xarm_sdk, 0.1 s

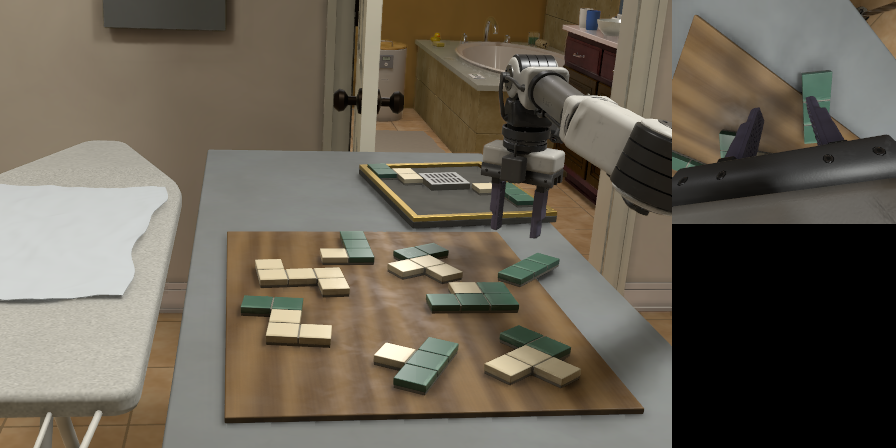R 524 -162 65, 0 0 -100, -68 73 0, 52. Base. Camera 1121 1035 495, -24 -92 -32, -97 24 4
arm.set_servo_cartesian([523.5, -162.4, 65.5, -180.0, 0.0, -137.2])
arm.set_gripper_position(400)
base.move(0.0, 0.0, 0.0)

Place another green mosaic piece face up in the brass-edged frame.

arm.set_servo_cartesian([519.6, -125.9, 57.4, -180.4, 0.3, -141.8])
base.move(-0.1, -0.1, 0.0)
